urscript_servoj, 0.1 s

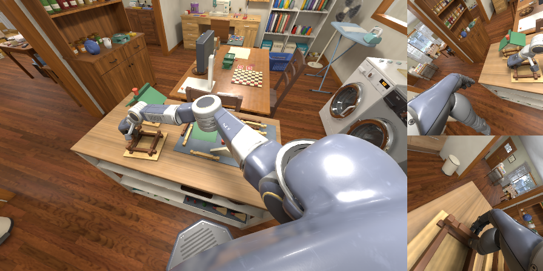R joints -5 78 -100 33 94 -34 -21, 685 81 81, 18 -7 -98, 58 81 5, 11, tips 15 34 125, 24 59 126, 7 60 126, -10 43 56, -22 42 51. L joints 61 93 -42 98 78 -107 30, 465 307 427, 0 0 -100, -100 0 0, 96, tips 15 12 123, 21 -106 124, 4 -106 125, -13 -107 122, -28 -104 102. Torso joints 638. Base. Head -28 51. Camera 101 -34 653, 55 -30 -78, -47 -88 0
servoj([-0.0878, 1.3673, -1.7366, 0.5730, 1.6471, -0.5864, -0.3639]) # right
rq_move(226) # right
set_thumb([0.015, 0.034, 0.125]) # right
set_index([0.024, 0.059, 0.126]) # right
set_middle([0.007, 0.060, 0.126]) # right
set_ring([-0.010, 0.043, 0.056]) # right
set_little([-0.022, 0.042, 0.051]) # right
servoj([1.0715, 1.6285, -0.7273, 1.7151, 1.3584, -1.8626, 0.5242]) # left
rq_move(0) # left
set_thumb([0.015, 0.012, 0.123]) # left
set_index([0.021, -0.106, 0.124]) # left
set_middle([0.004, -0.106, 0.125]) # left
set_ring([-0.013, -0.107, 0.122]) # left
set_little([-0.028, -0.104, 0.102]) # left
set_torso([0.638])
set_base([0.000, 0.000, 0.0000])
set_head([-0.4929, 0.8947])

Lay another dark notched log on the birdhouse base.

servoj([-0.0915, 1.3638, -1.7340, 0.5664, 1.6482, -0.5855, -0.3688]) # right
rq_move(255) # right
set_thumb([0.017, 0.050, 0.119]) # right
set_index([0.022, 0.051, 0.123]) # right
set_middle([0.006, 0.051, 0.122]) # right
set_base([0.000, 0.000, -0.0001])
set_head([-0.4908, 0.8934])
